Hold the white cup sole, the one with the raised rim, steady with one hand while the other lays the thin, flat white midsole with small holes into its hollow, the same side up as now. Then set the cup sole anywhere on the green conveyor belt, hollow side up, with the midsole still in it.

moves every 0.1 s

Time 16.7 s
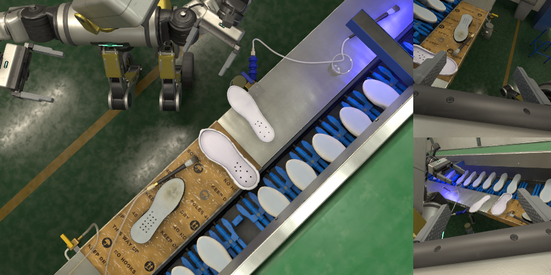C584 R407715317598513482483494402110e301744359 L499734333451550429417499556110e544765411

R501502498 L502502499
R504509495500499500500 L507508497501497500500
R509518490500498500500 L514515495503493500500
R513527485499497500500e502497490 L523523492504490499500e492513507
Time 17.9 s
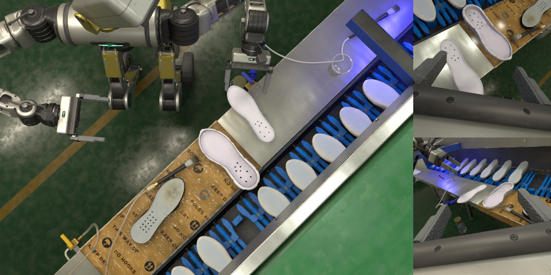C584 R429756295599514493494492400110e310747333 L534771320494567426400497505110e536781415

R529540480500500502500 L529533483504482498500e498494506
R531539482500501502500 L526532482503482498500e502492501
R533538485501503502500 L522531481502482498500e507485499
R536537487501505502500 L518529479501482499500
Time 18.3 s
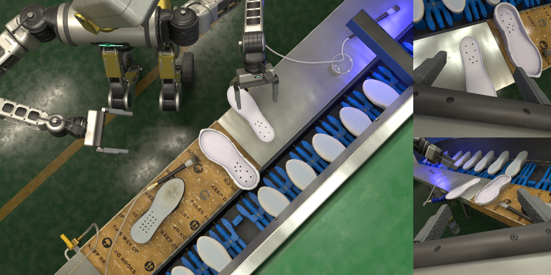C584 R444773287598517491492493401110e321754318 L545785312516570431403500478110e537777416

R539535489501506502500 L516527478501483499500
R541532491502507502500 L514526477500483500500
R542530493502508503500 L511525478500482500500
R544529495502510503500 L509523480500484500500
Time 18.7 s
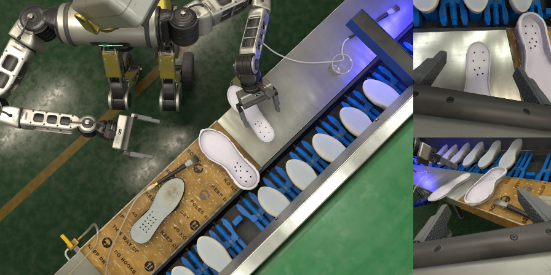C584 R462787283596520481481495402110e337758305 L550796302533571438412500453110e545772407

R545526497503512503500 L507519483499487500500e515498474
R546524500503512503500 L505513488499490500500
R546522502503513503500 L503508492500494500500
R547521504504514504500 L502504496500497500500
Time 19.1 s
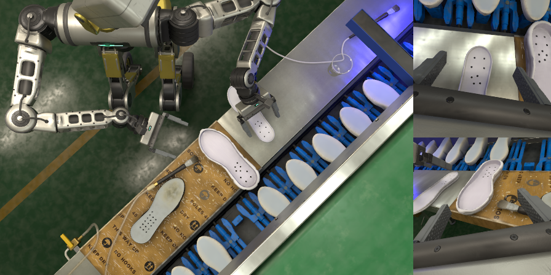C584 R483798284590526464464498407110e362759297 L552802297541570442419500442110e551771398

R546519504504514504500
R541516504503513503500
R534514504503511503500
R525510503502508502500
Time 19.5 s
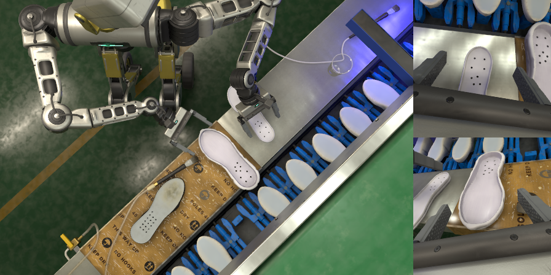C584 R500804285581532451448500415110e388760298 L553802297542570442419500442110e551771397

R517506502501506501500
R508503501
hold
hold
hold
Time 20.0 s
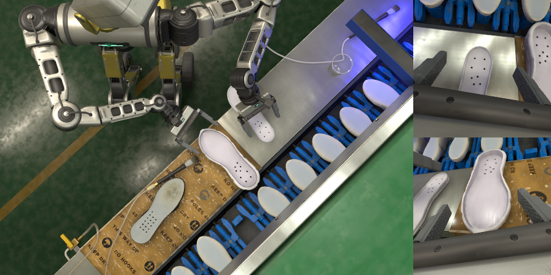C584 R503806286579532448445500417110e394762299 L553802297542570442419500442110e551771398

hold
R506506496500502500500 L500507499500500501490
R512513492501505500500 L501515498501500501476
R516514490501505500500e517522509 L501521498
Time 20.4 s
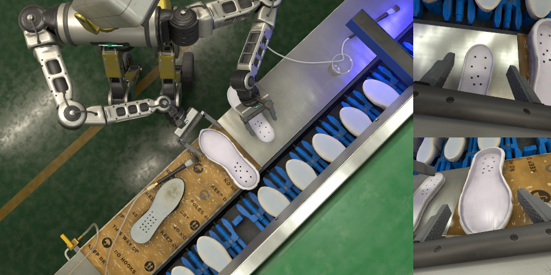C584 R506809283576533444441500419110e397764301 L553806297541571443419500442086e551771397

R515511489500504500500e513524509 L501523498500499500496
R513507490500503500500e510518508 L501521498
R512503492e507511506 L501517498
R510501493e507508505 L500514499
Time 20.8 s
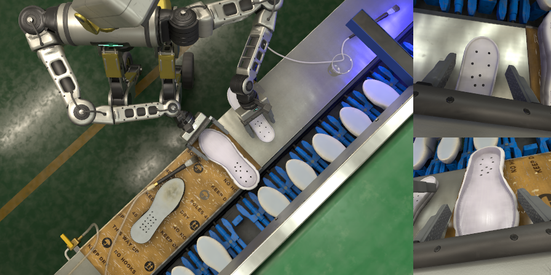C584 R512812279574533442438500421110e402772304 L553815296542571443420500441082e552770396

R509500493e505506504 L500511499
R505500496e504505503 L500506500
L500502500
R500500500
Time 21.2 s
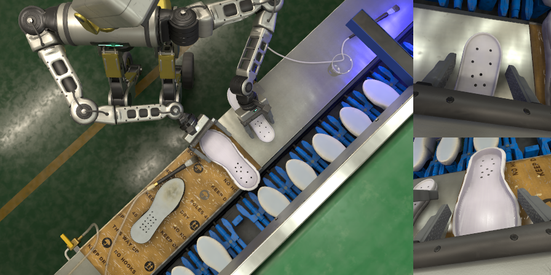C584 R514812278574533442438500421110e404774305 L553817296542571443419500441082e552770396

hold
hold
R500500500500500500492 L500500500500500500460
L500500500500500500460
L500500500500500500460
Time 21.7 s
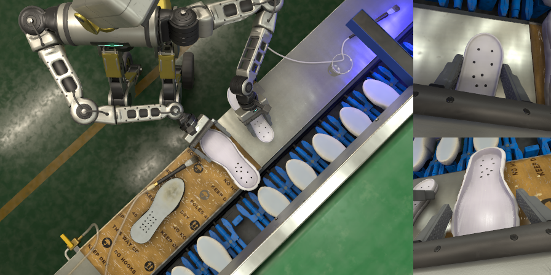C584 R514812278574533442438500421106e404774305 L553817296542571443419500441062e552770396

L500500500500500500490
L500500500500500500490
L500500500500500500490
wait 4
L503490497
L505480494
L507470488e505497489
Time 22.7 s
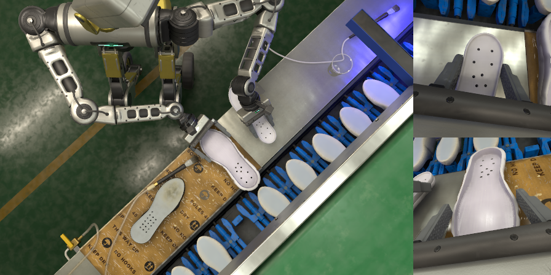C584 R514812278574533442438500421106e404774305 L555811294542571443419500441062e552770395

L507464480500499500500e509496479
L500468468500498500500e514488460
L491477458500497500500
L484489452500496500500
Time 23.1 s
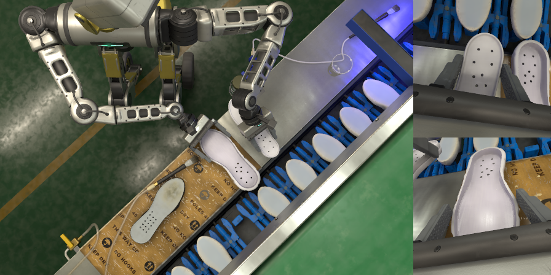C584 R514812278574533442438500421106e404774305 L554799279543571445422500438062e558764379

L480498450500496500500
L478502450500496500500
L477502452500496500500
L477505459499497499500
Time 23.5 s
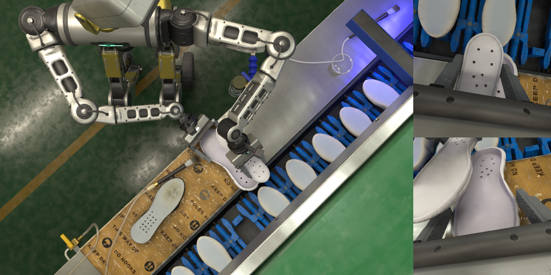C584 R514812278574533442438500421106e404774305 L544800257548571448426500433062e557750350

L478509469497498499500e484485457
L484512485496499498500
L490511499496500497500
L495507504
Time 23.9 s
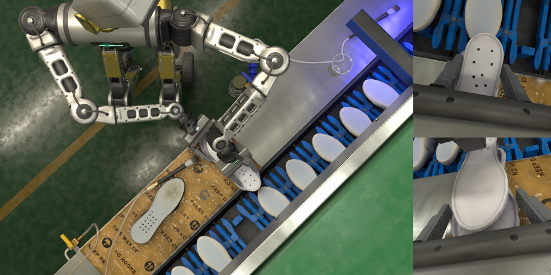C584 R514812278574533442438500421106e404774305 L538804252551566445427499432062e552747337

L498502502
hold
hold
L496505505499500498500
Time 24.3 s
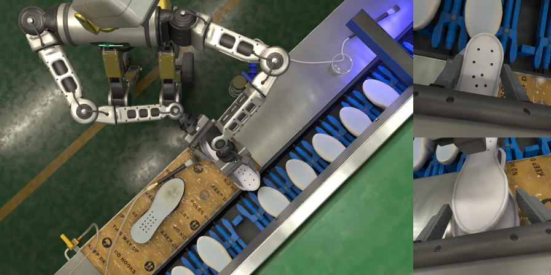C584 R514812278574533442438500421106e404774305 L538805253551566445427499432062e552747337

L492509509497499497500
L493510508497499497500
L495509505
L497506503
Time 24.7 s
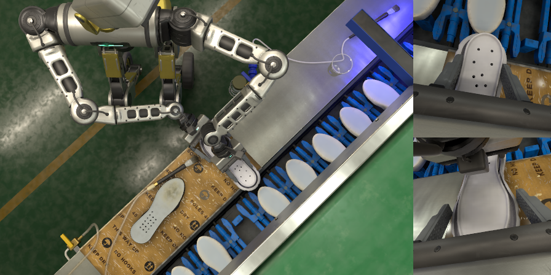C584 R514812278574533442438500421106e404774305 L535809256554562443428500431062e552749336

L499502501500501500510
L500501500500501500509
hold
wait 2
L501499500
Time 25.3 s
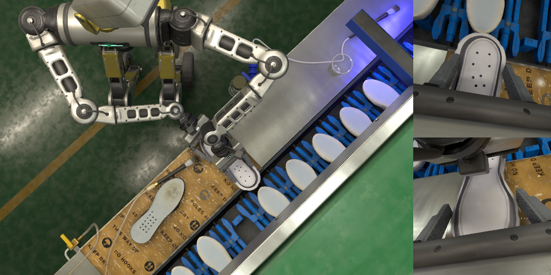C584 R514812278575533442438500421106e404774305 L535809256554562443427500432071e552749336

L501497500
L501493500
L500491500
L499493500
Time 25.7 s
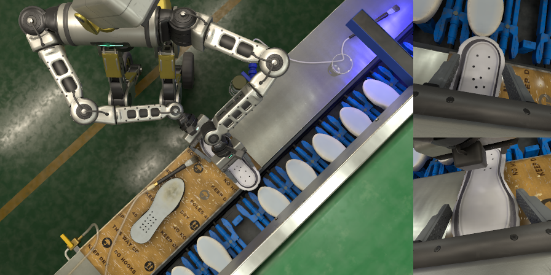C584 R514812278575533442438500421106e404774305 L535806256554562443427500431071e552748337

hold
hold
hold
R500500500500500500510 L500500500500500500539
hold
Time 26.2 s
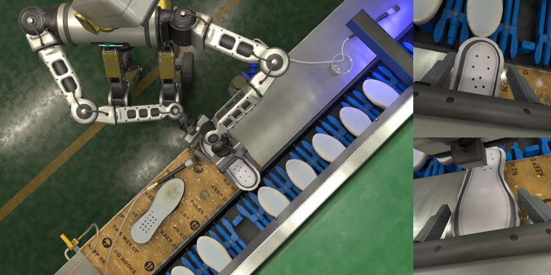C584 R514812278575533442438500421110e404774305 L535806256554562443427500432100e552748337

hold
hold
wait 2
R497497503
R492493507
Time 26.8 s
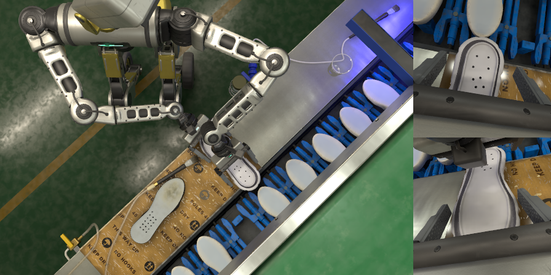C584 R513812278575533442438500421110e403774305 L535806256554562443427500431110e552748337

R483489507
R472487504501498501500
R464489497501496503500 L497501503
R459493488501495504500 L490501509500499499500
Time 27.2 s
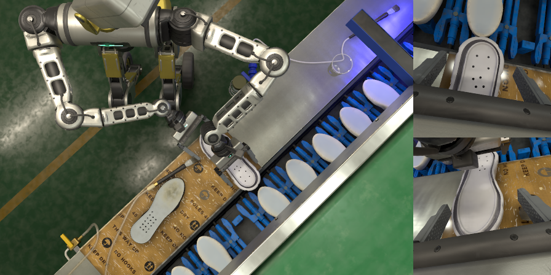C584 R502807280575535444441500420110e392769300 L534806256553562443427500432110e552748337

R456496483502494504500 L482502518500498499500
R454497481503493504500 L475503525499498499500
R455496481503493504500 L470504531498498499500e493498487
R456496482502493504500 L466505535499498498500
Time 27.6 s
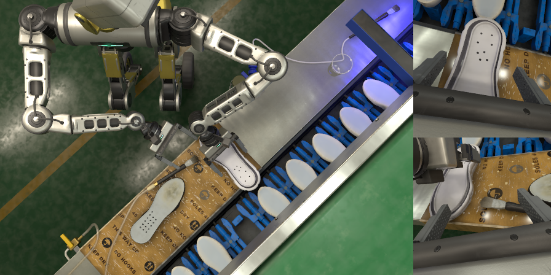C584 R483805272578541453449499414110e371759296 L524807267556560443429500430110e551748334

R458497483502494503500 L466504534499497498500
R463497485502495503500 L470505531499497499500
R472498488502496503500 L476504525
R480498491501497502500 L484502517500499499500
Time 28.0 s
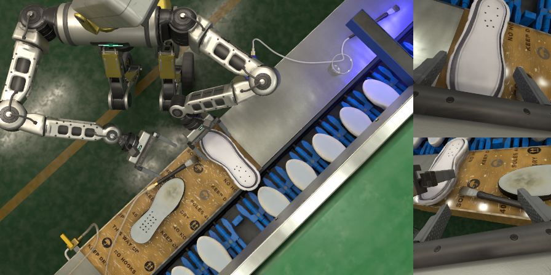C584 R467803266580546461456500410110e357749298 L511809280559558444431500427110e544750323

R488499494 L491502510
L496501504500499500500
R500501500
hold
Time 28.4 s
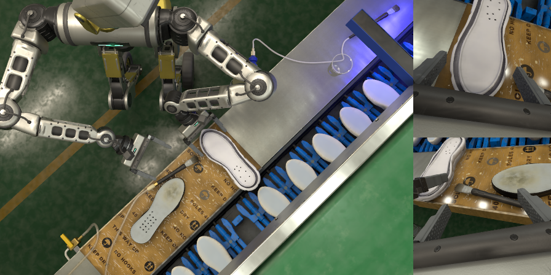C584 R463803264580546462457500410110e355748299 L509809283560557444432500427110e542750320

R500500500
L502504499
L504510496
L507513494500501500500e501501502
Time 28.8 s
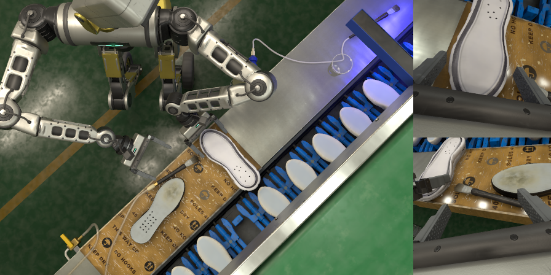C584 R463803264580546462457500410110e355748299 L510812282560558444432500427110e542751321

L508512493
L509508492
L509505493
L508502493
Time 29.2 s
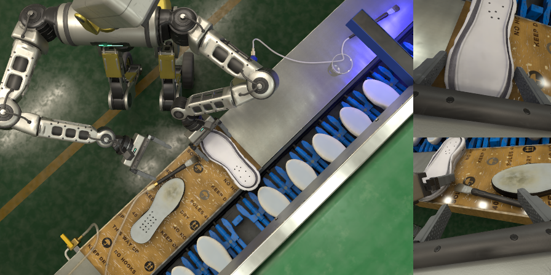C584 R463803264580546462457500410110e355748299 L514815278560558444431500427110e544752323

L507501492
L506501494
hold
hold
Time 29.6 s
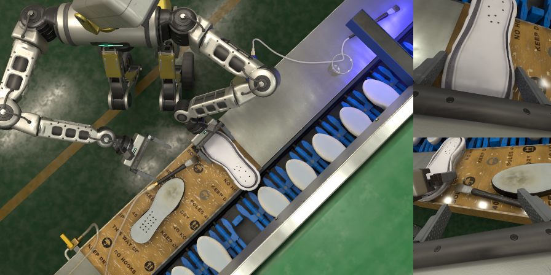C584 R463803264580546462457500410110e355748299 L516815276560558444431500427110e545751324

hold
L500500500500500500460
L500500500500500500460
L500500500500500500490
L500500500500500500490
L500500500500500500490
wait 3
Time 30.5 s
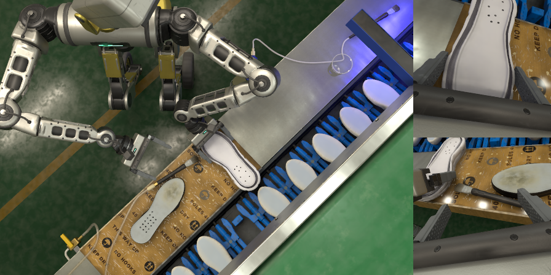C584 R463803264580546462457500410110e355748299 L516815276560558444431500427106e545751324

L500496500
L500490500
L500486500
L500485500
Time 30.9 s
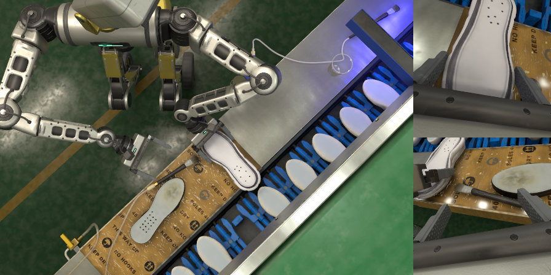C584 R463803264580546462457500410110e355748299 L516812277559558444431500427107e546750326

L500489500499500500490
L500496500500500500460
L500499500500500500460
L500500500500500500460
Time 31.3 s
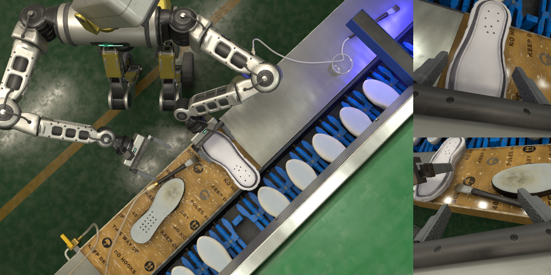C584 R463803264580546462457500410110e355748299 L516809277559558444431500427107e547749327

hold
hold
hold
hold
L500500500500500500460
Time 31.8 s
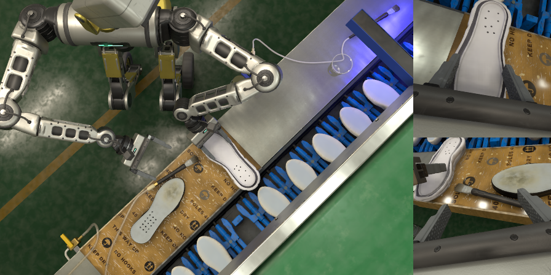C584 R463803264580546462457500410110e355748299 L516809277559558444431500427062e547749327

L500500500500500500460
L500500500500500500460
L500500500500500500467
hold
